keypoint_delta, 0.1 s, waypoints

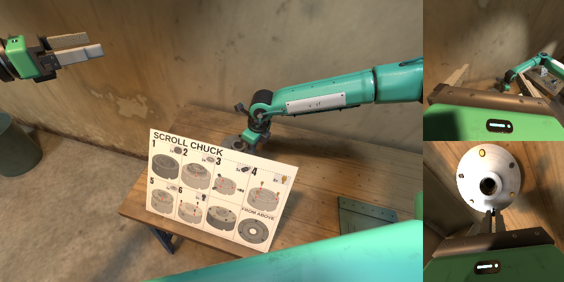R 150 583 449, 0 100 -1, 66 1 75, 9. L -247 179 405, 80 7 60, 60 -14 -79, 110. Base. Camera 687, 0 76 64, 100 0 0

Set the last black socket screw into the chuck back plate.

R500508502506500507494500493 L500500500500500501500500501 B500500500
